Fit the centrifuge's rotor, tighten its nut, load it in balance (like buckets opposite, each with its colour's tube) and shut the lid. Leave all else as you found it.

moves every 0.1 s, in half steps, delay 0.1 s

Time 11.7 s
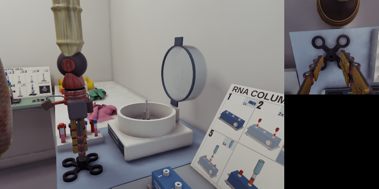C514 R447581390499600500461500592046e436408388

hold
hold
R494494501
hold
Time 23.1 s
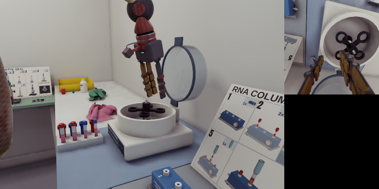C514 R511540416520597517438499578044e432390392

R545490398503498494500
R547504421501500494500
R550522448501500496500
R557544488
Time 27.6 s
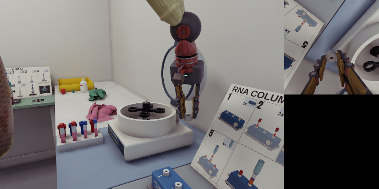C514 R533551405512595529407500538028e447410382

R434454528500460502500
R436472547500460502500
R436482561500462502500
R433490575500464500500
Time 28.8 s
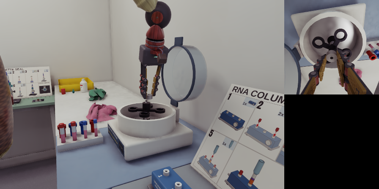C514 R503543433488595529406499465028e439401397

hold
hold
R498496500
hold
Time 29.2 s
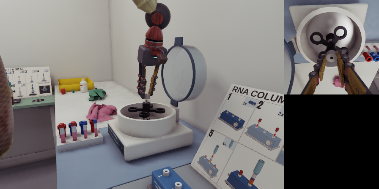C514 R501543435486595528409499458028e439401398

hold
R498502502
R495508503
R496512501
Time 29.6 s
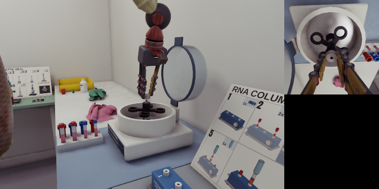C514 R501544435486595528409499458028e439402398

R498510502
R498508500
R496508499
hold
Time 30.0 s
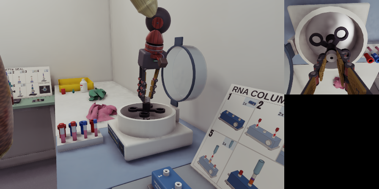C514 R501547435486595527409499458028e440404398

hold
R498500502500500500512
R498500502498498498500
R496500501493492493500
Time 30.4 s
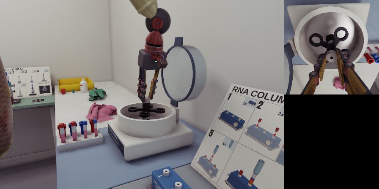C514 R501547435486595528409499458028e440404399

R496502501486482489500
R496504501482476487500
R498500502482476487500
R496498501482476487500
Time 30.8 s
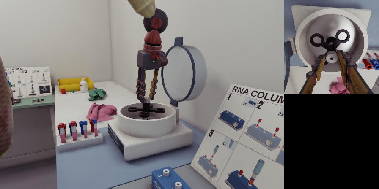C514 R501549436490598517415500447040e438403403

R496498499480476486477
R494500499480476486500
R496500501482476487500
R496498501489484492500
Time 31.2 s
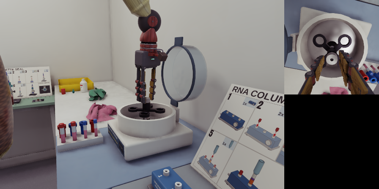C514 R501549435497600503425500433040e435401408

hold
hold
hold
hold
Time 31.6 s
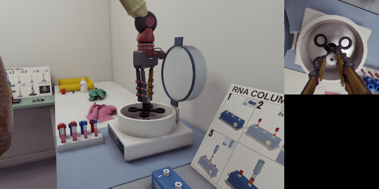C514 R501549436499600500429499430029e435401409

R498496500
hold
hold
R498496500500546500500
R498496500500590500500
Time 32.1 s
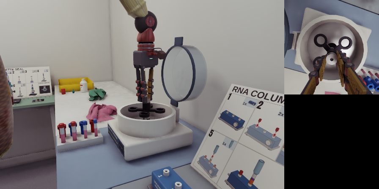C514 R501549436499600500429499430028e435401409

R498496500500616500500
R496496497500616500500
R496496497502618500500
R496496499502618500500
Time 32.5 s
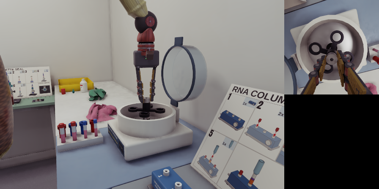C514 R501549436500600500400500492028e435401409

R496496499502618500500
R494496499500618500500
R494496499502618500500
R494496499502618502500
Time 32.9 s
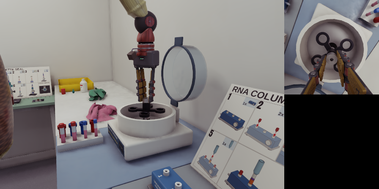C514 R501549436500600500426500567028e435401409

R494496501502616502500
R494496501502616502500
R494496501502618500500
R494496501502618500500
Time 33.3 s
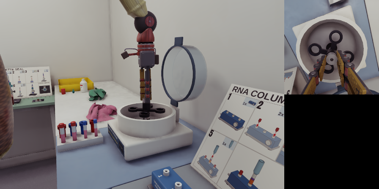C514 R501549435500600500498500600028e435400409

R495496503502618500500
R495496503502618500500
R495496503502618500500
R495496503502618500500
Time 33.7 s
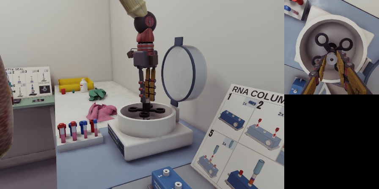C514 R501549435501600499572500570028e435400409

R497496504502618500500
R497496504502618498500
R497496504502616498500
R497496504502616498510
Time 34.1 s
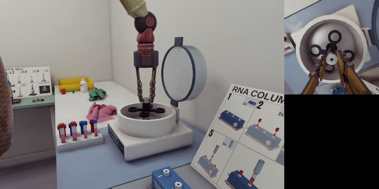C514 R501549435500600499600500495028e436400410

R497496504502618498500
R498496502502610498500
R500496502502572500500
R500496502502530500500
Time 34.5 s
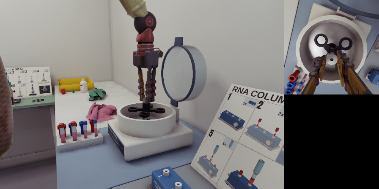C514 R501549435500600499567499425028e436400410

R498496500500506500500
R496496499
hold
hold
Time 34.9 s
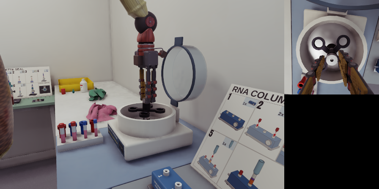C514 R501549436500600499556500417038e436400410

hold
R498496500500454500500
R498496500500408500500
R496496499500382500500
R496498499500380500500
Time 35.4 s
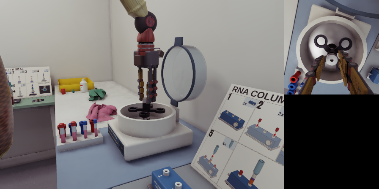C514 R501549436500600499578500437038e436400410

R496496499500380500500
R498496500500380500500
R498496500500380500500
R498498500498380498500
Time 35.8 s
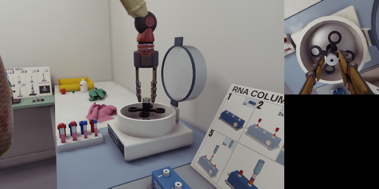C514 R501549436500600500597500525038e436400410

R496496499498380498500
R496496499498380500500
R498496500500380500500
R498498500500380500500
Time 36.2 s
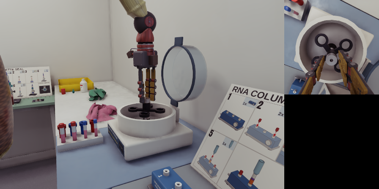C514 R501549436500600500555500583038e436400410

R498496500500380500500
R496496499498380500500
R496496499498380500500
R496496499498380498500
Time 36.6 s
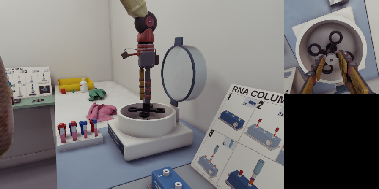C514 R501549436500600500476500597038e436400410

R498496500500380498500
R498496500500380500500
R498496500498380500500
R498496500498380500500
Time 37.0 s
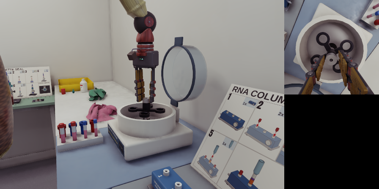C514 R501549436500600500412500547038e436399409

R498496502498380500500
R498496502500380500500
R496498499500380498500
R496498497500380498500
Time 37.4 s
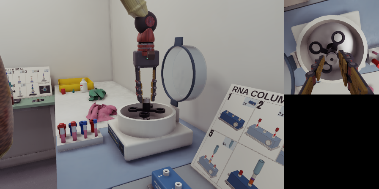C514 R501549436499600500410500457038e437399410

R496496499498380498500
R498496500498380500479
R496496501498380500500
R498496500500388500500
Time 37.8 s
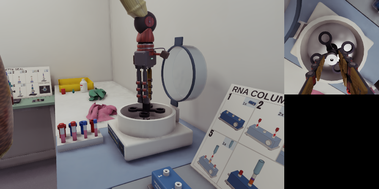C514 R501549436500600500462500408038e437399410

R498496500500428500500
R496496499500470500500
hold
hold
